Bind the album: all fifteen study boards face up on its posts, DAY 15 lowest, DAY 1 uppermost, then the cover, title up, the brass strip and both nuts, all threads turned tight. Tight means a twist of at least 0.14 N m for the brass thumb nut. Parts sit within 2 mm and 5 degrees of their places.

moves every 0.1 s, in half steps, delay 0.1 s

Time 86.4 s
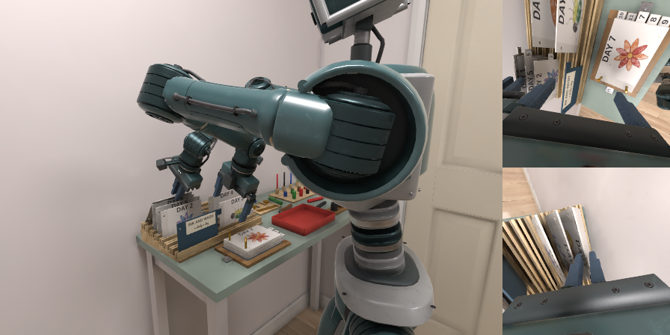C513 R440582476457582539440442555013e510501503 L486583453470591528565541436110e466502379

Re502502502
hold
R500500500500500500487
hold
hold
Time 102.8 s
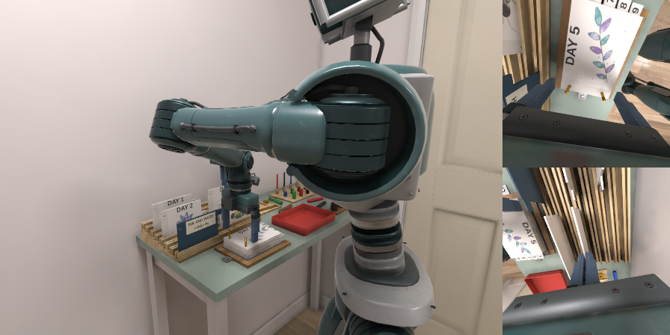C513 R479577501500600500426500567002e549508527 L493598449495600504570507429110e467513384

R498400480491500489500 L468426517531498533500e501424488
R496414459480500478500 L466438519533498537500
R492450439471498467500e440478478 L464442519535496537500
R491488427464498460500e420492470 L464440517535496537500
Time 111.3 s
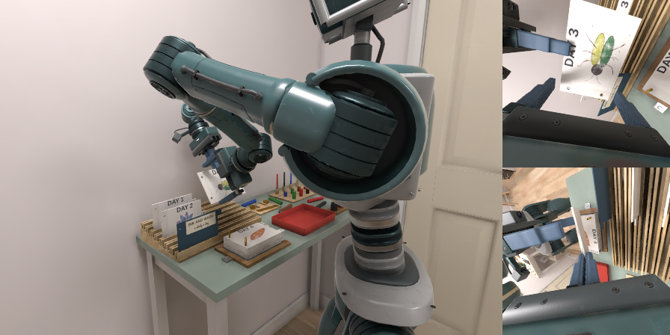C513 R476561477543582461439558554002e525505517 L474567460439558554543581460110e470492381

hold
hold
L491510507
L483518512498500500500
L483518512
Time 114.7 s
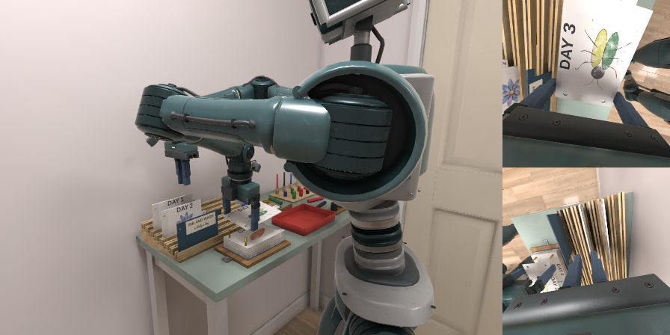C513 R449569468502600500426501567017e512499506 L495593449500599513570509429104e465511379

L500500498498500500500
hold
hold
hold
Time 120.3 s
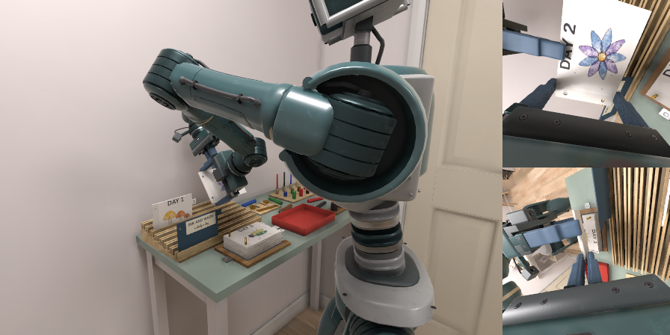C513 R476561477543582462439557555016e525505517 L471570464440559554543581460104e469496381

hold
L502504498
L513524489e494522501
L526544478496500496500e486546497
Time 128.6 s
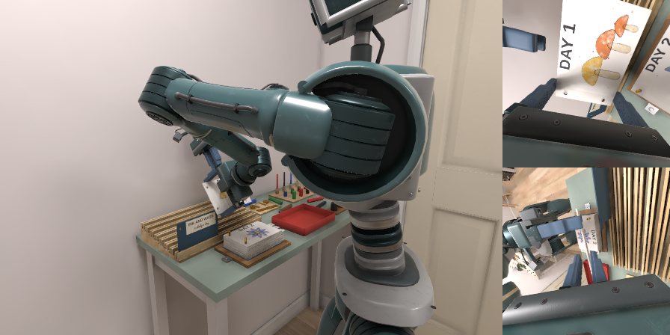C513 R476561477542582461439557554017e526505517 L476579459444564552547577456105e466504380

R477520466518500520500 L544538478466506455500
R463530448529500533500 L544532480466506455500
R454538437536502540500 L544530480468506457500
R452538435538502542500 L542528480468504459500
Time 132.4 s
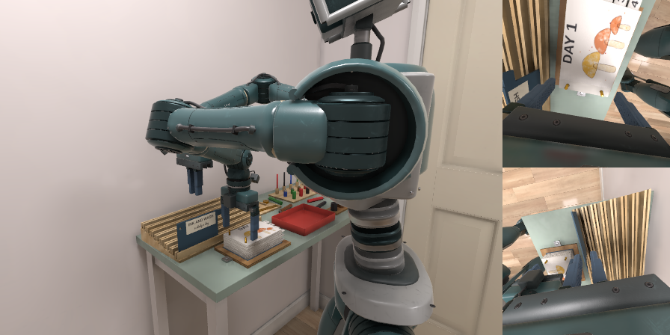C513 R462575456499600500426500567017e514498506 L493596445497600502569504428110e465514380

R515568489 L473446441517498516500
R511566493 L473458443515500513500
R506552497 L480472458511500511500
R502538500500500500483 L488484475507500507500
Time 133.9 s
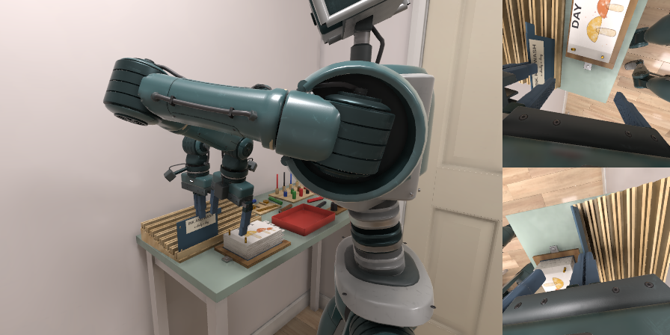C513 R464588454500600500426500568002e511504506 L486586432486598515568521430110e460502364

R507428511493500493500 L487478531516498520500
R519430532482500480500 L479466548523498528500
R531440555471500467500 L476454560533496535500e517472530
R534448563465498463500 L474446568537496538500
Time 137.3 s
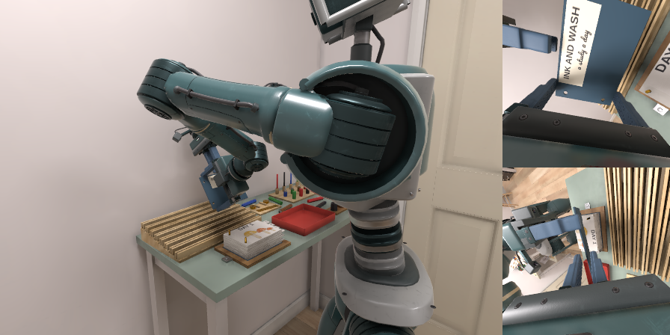C513 R476561477542582461439558555017e525504517 L474576459442563552545578456104e466502380

R510510519509488513540 L548546476470506459500e495498489
R524520540518476526540 L546538478468506455500e497498492
R540532568521462538540 L546532480466504455500e495510493
R554542589522448546540 L546532480466504457500
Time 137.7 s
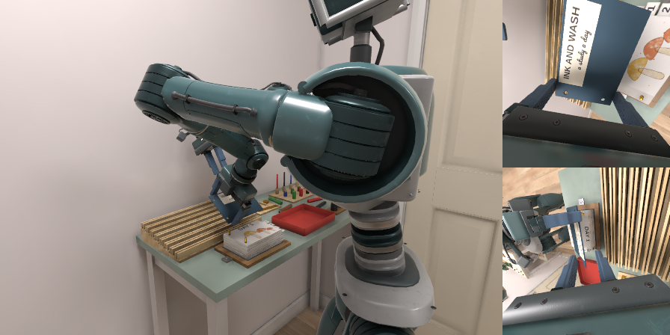C513 R478563481537588471429547552038e530504519 L483585454464585539561553441104e466502378

R561544598518442544540 L544530482470504459500
R563544596514438540540 L540524484473504463500
R563544596511436533540 L530518485480504474500
R567544595506436525536 L519512490488502483500
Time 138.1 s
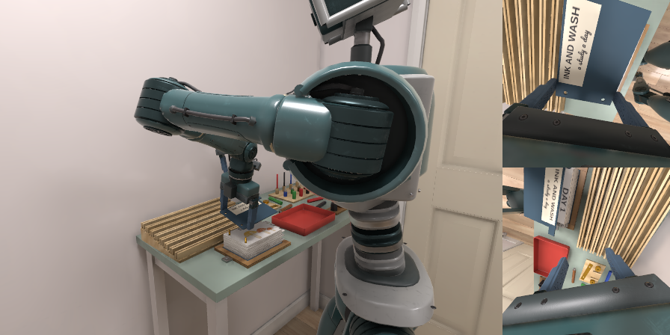C513 R493573504509600496401509513079e564511529 L493591450496599515570514430104e465510378

R570544593503438512500
R572548591502436504500 L502502498498500498500
R566560585500440500500 L500500500
R559572574500448500500
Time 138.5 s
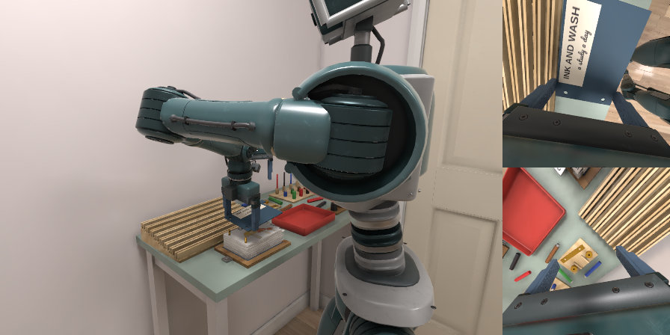C513 R507582522500600500404500472110e581517527 L495592449501599512570508429104e465511378

R545582556500460500500
R530584539500472498500
R518566524502482498500
R509540513502490500500
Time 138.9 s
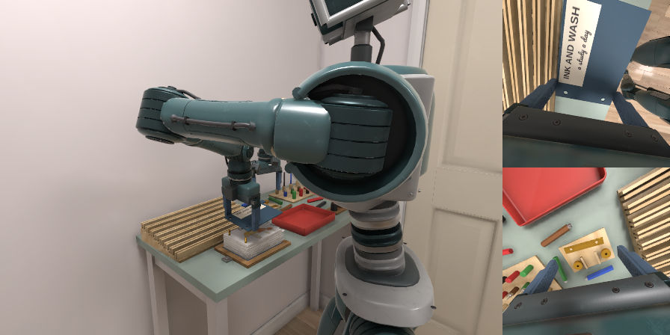C513 R518601535501600500418501442110e587518526 L495592449501599511570508429104e465511379

R503518506
hold
R500500498
R500500498
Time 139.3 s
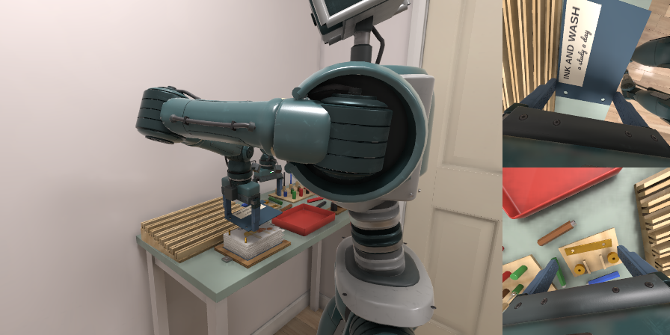C513 R518605537500600501420501440110e586518526 L495592449501599511570508429104e465511379

hold
hold
hold
R498520498498500500500 L498508498498500498500
R496538496 L496518498496502496500
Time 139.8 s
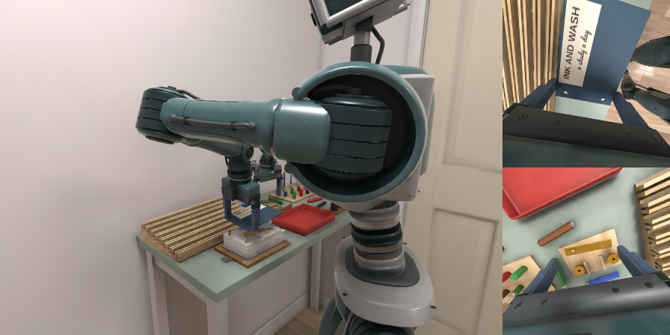C513 R518607536500600500420500440110e585518526 L495593449501599511570507429104e465512379

R496540496 L494524497
R498530498 L498524498
R500524500 L500522498
R500520500500502502488 L500518500
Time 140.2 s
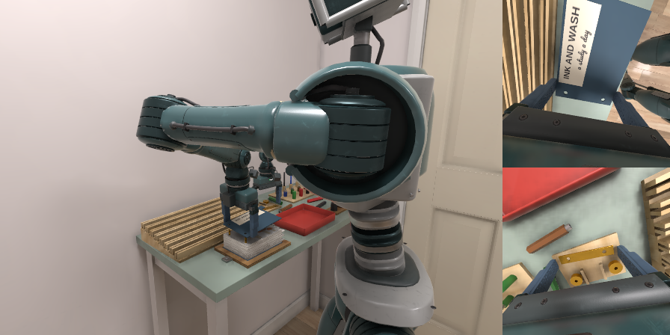C513 R518614536500600500420500440110e581519527 L494598448503599510570505428104e465516379

R500510500 L500516500
R500502500500500500500 L500516498
L500516498
R500498500 L500514498498500500500e503502506
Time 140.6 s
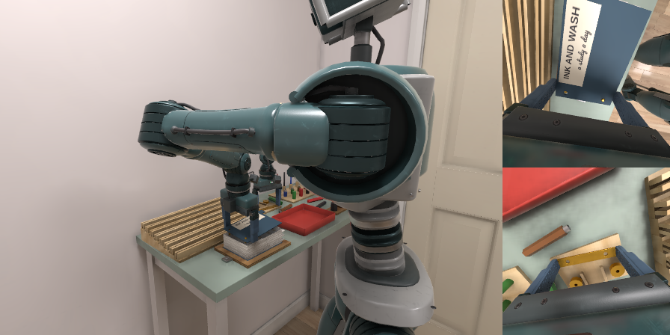C513 R518615536499600500420499441105e581519527 L494602449503599510570506429104e465518379

R500474500 L500512498493500493500
R497444494500502500490 L500508498487500489500
R486416479500510500500 L500506500486500499500
R472402459500520500500 L500502500487500511510
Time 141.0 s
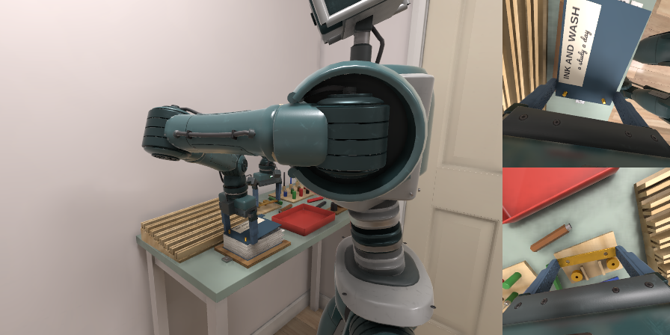C513 R516604534500600500418500443105e585518526 L494603449506600502570498428104e466519382

R455412440500532500500 L500502500491500509500
R443432422500540500500
R434458407500546500500 L498500500
R429480399500552500500 L498496498
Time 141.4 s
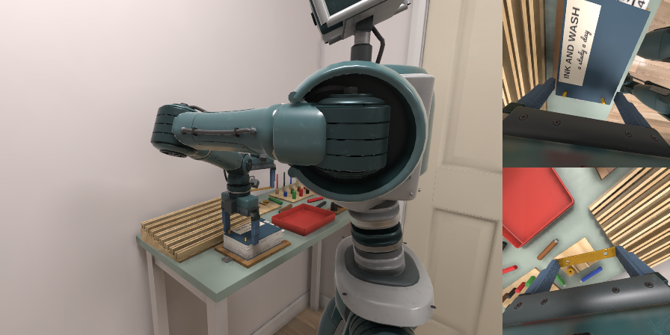C513 R505589517500600500405500469105e578517528 L494604448502600498570498429110e468519385

R427496397500554500500 L497474492
R427500397500554502500 L492450477
R432500393500554502500e386478489 L479444442e471452445
R438498390500556502500e387476481 L469452407e460448412
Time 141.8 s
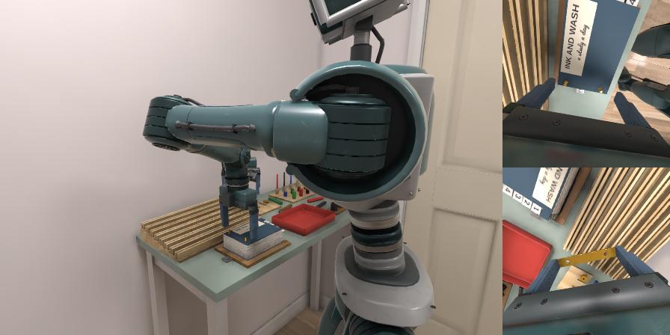C513 R489589494500600500400500509105e554514528 L492595442501600499570498428110e464512378

R451496385500558502500e394488474 L462458386500500500500e460452390
R469500383500556502500e405498467 L463462380e469458383
R499500383500552502500e421500468 L463462382500500500500e480462376
R527502384498548502500e435504470 L461464380e490466367
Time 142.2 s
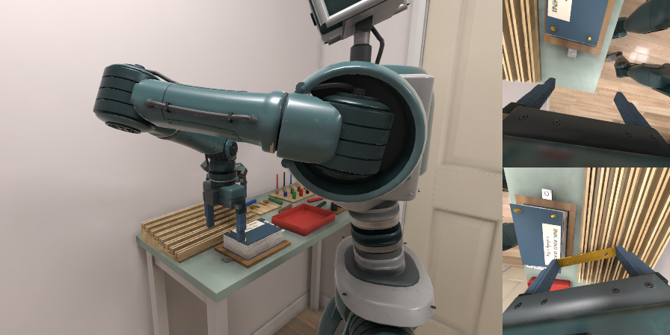C513 R482588469500600501412500548105e532513521 L483586417501600500570499428110e457502352

R542508393498542502500e444508471 L459464378500500502500e505468366
R544514412500534500500e447512467 L461464380
R534518439500524500500 L464466390
R519518464498514500500 L469470403
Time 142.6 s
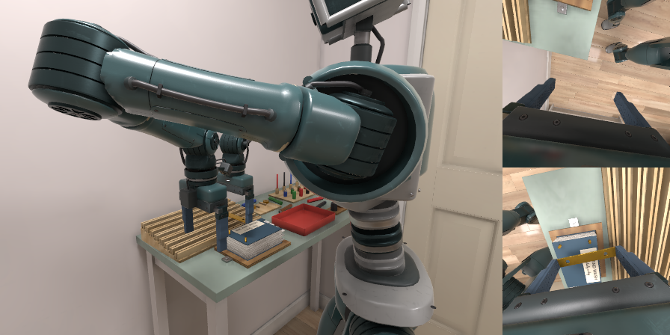C513 R491591449500600501427499569105e521515515 L475578392500600500570500428110e460496322

R507510485 L477478426
L484488454
R500500502 L492494479
L497498494
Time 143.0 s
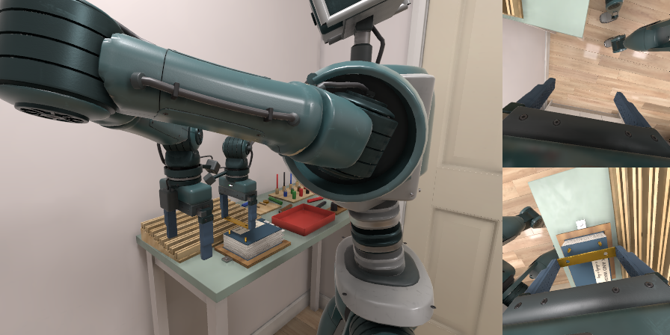C513 R492592447500600500429500571105e520516514 L471575380501600500570500428110e465497309

R500500500
hold
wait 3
R498510496504502496500
R499518492509502493500
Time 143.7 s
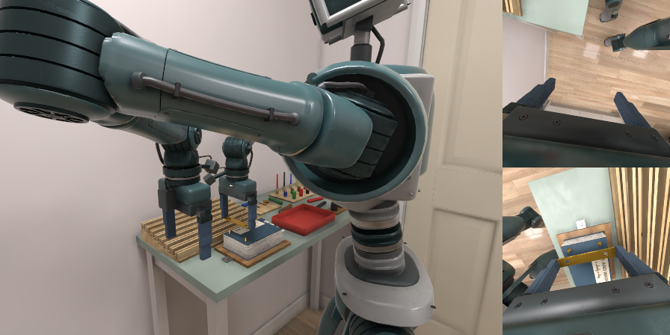C513 R492592447500600500429500571105e519517513 L471575380500600500570499428110e465496309

R499522492511502491500
R499520494509500491500
R500520498
R500518500
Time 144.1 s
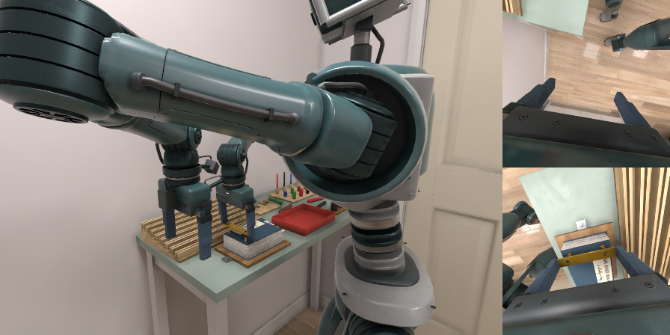C513 R492597445507600507430500571105e513519509 L471575380500600500570499428110e465496309

R500516500
R500514500
R498514500
R498512500
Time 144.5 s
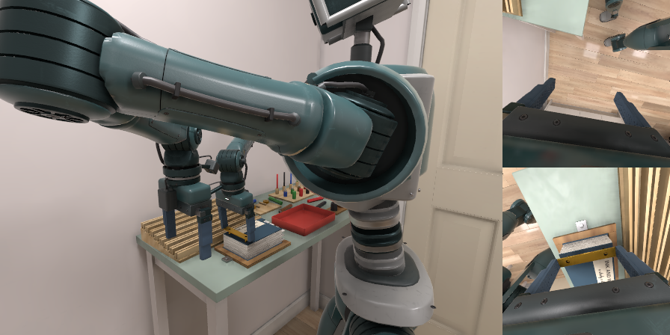C513 R492601445507600507430500571105e513521508 L471575380500600500570499428110e465496309

R498510500
R498510500
R500506498
R500504498498500504500
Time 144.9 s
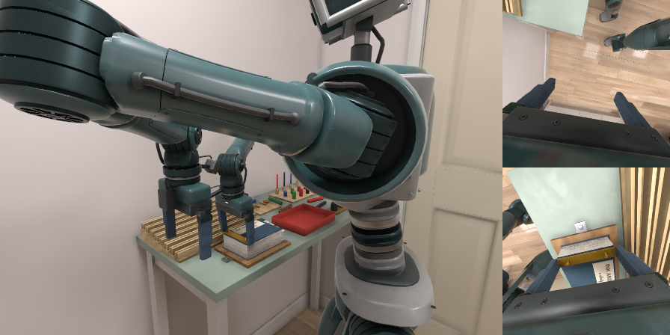C513 R492603445507600507430500571105e513522508 L471575380500600500570499428110e465496309

R500504498491500509500
R500504500487500513510
R500502500491500511500
hold
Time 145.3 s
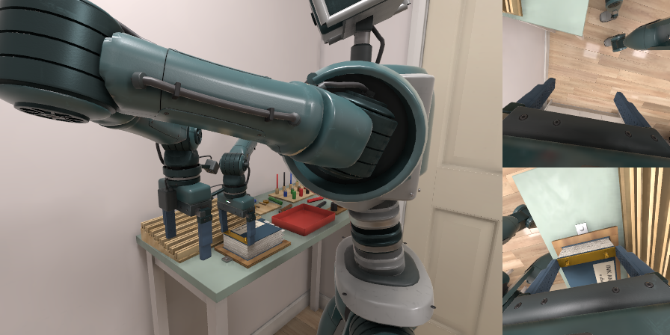C513 R492603445501600500430500571110e517523512 L471575380500600500570499428110e465497309

R500500500
hold
hold
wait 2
R500472502
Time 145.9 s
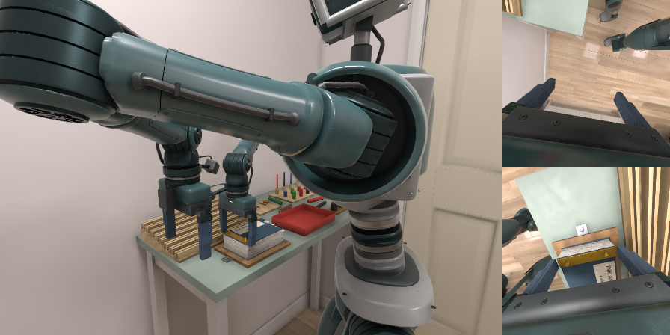C513 R492603445499600500430500571110e517523512 L471575380500600500570499428110e465496309

R499442510e511462511
R498432540
R497438576500498498500
R498462606
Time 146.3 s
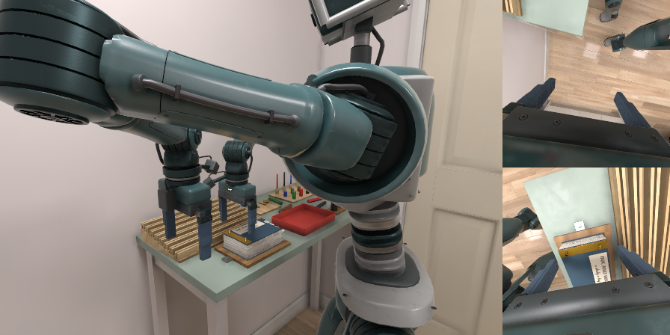C513 R491592451499600500430499571110e526514518 L471575380500600500570499428110e465497309

R501488623500498498460
R508498627502498498460e605494540
R516500628502500498460
R522500627500500500460
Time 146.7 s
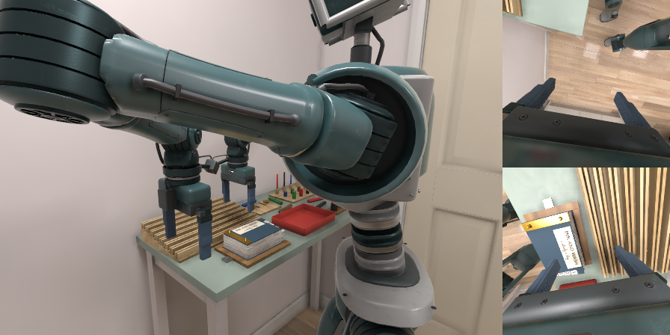C513 R492588478500600500429500570094e550513527 L471575380501600500570499428110e465496309

R524502627500498500460
R524500627502498500461
R524504625502498498500
R523518623500498498500
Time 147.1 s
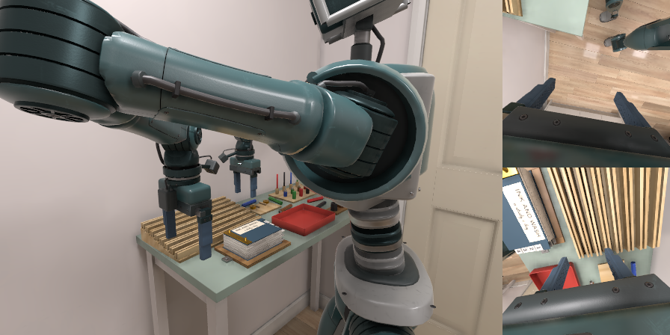C513 R497588503499600500429500570063e566515529 L471575380501600500570499428110e465496309

R521536614500498500500
R517558594
R513570574502498500500
R508560547
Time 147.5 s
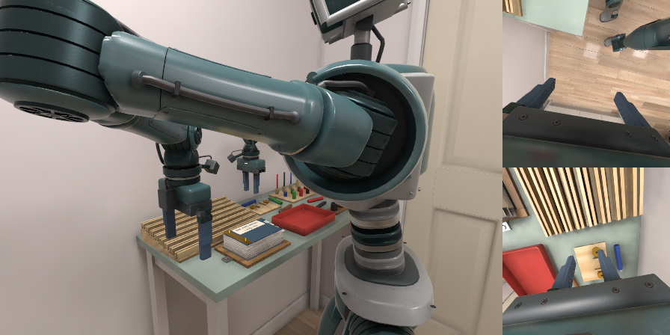C513 R502596528500600500428500569042e573517528 L471575380500600500570499428110e465496309

R504540524
R501518508
R502506502500500500500
hold
